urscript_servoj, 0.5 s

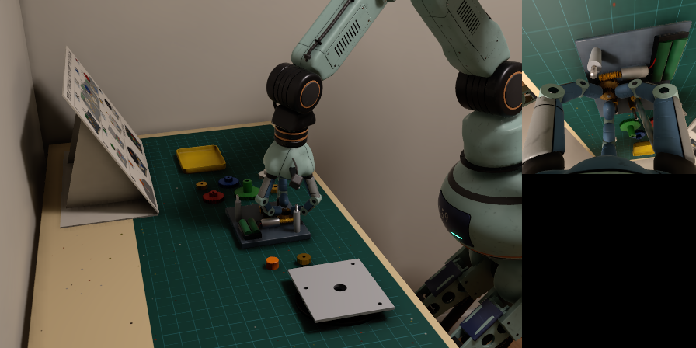R joints -21 24 96 -14 50 68, 473 153 29, 5 -11 -99, 79 -61 11, 21, tips 0 -19 132, 16 9 133, -16 9 133. Torso joints 187. Base. Camera 779 1306 621, -20 -90 -40, -97 23 -3
servoj([-0.3678, 0.4165, 1.6795, -0.2492, 0.8760, 1.1832])
rq_move(217)
set_thumb([0.000, -0.019, 0.132])
set_index([0.016, 0.009, 0.133])
set_middle([-0.016, 0.009, 0.133])
set_torso([0.187])
set_base([0.000, 0.000, 0.0000])

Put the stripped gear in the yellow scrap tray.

servoj([-0.3665, 0.4259, 1.6857, -0.2517, 0.8592, 1.1869])
rq_move(255)
set_thumb([0.000, -0.013, 0.131])
set_index([0.008, 0.005, 0.130])
set_middle([-0.008, 0.005, 0.130])
